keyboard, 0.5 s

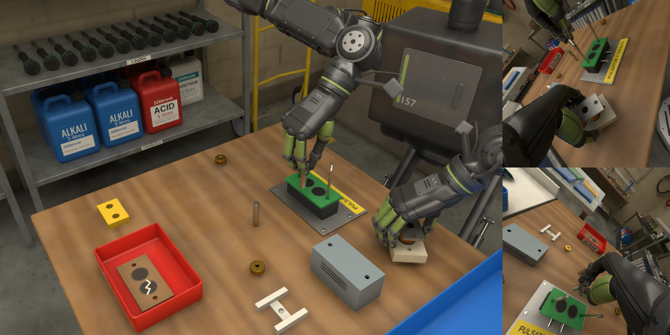R 100 493 670, -3 100 -1, -82 -3 -57, 3, tips 16 36 124, 23 53 125, 6 54 125, -10 42 56, -22 42 51. L 275 585 593, 1 100 0, 100 -1 -8, 50, tips 15 -13 124, 21 -78 125, 4 -78 125, -13 -78 121, -28 -74 109. Base. Camera 1416, 0 60 80, 100 0 0

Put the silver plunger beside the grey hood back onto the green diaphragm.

R> d30 f18 w16 j1 x3 ring 0 2 -1 L> x15 thumb -1 0 0 ring 1 0 1
